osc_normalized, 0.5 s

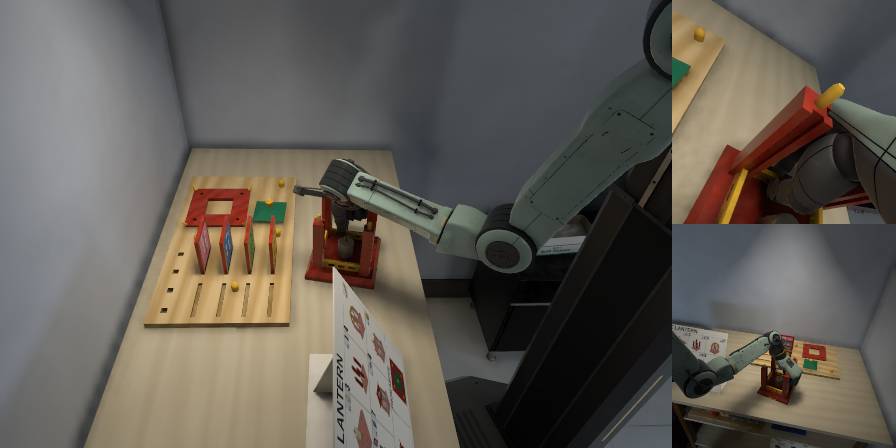R 339 -435 53, 0 3 -100, -58 -81 -3, 1, tips 19 37 149, 23 61 150, 8 53 78, -13 51 69. Base. Camera 648 403 846, -24 -71 -66, -96 29 3

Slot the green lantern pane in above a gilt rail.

[-0.001, -0.001, 0.518, 0.000, 0.000, 0.000, 0.70, -0.001, -0.052, -0.001, -0.011, 0.090, -0.001, 0.000, -0.004, 0.061, 0.000, -0.018, 0.056, 0.000, 0.000, 0.000]
